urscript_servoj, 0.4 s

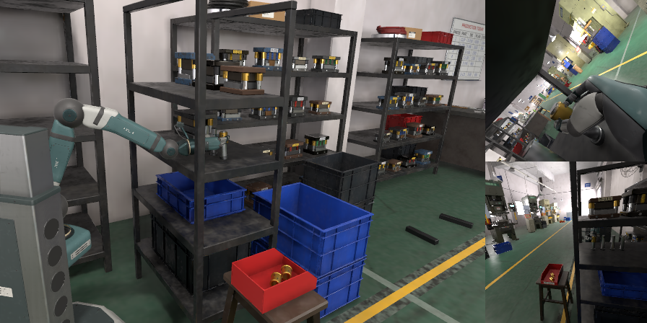R joints 56 9 110 -34 94, 449 -523 999, 94 -33 10, -33 -95 -2, 15, tips 13 25 124, 16 67 125, 7 44 66. Torso joints 300. Camera -918 -824 1307, 95 15 -28, 17 -98 5
servoj([0.9815, 0.1639, 1.9272, -0.5874, 1.6474])
rq_move(215)
set_thumb([0.013, 0.025, 0.124])
set_index([0.016, 0.067, 0.125])
set_middle([0.007, 0.044, 0.066])
set_torso([0.300])

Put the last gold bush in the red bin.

servoj([0.9823, 0.1456, 1.9080, -0.5501, 1.6482])
rq_move(255)
set_thumb([0.018, 0.051, 0.116])
set_index([0.020, 0.041, 0.116])
set_middle([0.007, 0.044, 0.063])
